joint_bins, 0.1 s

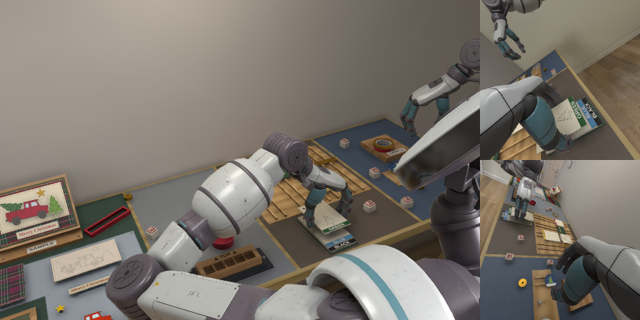R joints 125 74 -76 93 114 -74 -41, 729 -443 162, 0 0 -100, 51 86 0, 39, tips 22 28 153, 33 88 154, 9 88 154. L joints 101 35 -61 117 83 -74 -10, 614 -48 52, 2 0 -100, -8 100 0, 80, tips 22 -8 153, 34 -109 155, 9 -108 155. Torso joints 276. Base. Camera -238 490 819, 81 -29 -51, -37 -93 -5

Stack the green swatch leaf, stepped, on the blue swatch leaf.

128 128 128 128 128 128 128 85 128 128 128 128 128 128 128 128 128 127 128 128 128 127 128 128 167 128 128 128 128 128 128 128 128 128 128 128 128 128
